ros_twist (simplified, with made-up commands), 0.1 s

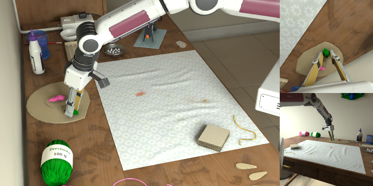R 669 434 26, 30 5 -95, -17 99 0, 29. Camera -101 1271 805, 44 -71 -55, -86 -51 -2

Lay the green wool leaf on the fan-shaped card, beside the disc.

twist: {linear: {x: 0.001, y: 0.000, z: 0.006}, angular: {x: 0.00, y: 0.00, z: 0.00}}
gripper: {position: 0.035}
